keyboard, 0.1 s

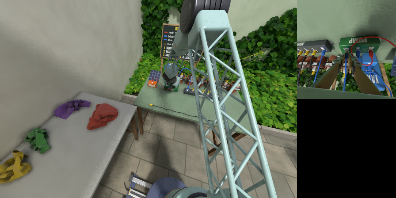R 309 687 879, 42 68 59, -81 0 58, 14. Base. Camera 782, 0 73 69, 100 0 0

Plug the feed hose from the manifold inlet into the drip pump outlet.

> f2 x14
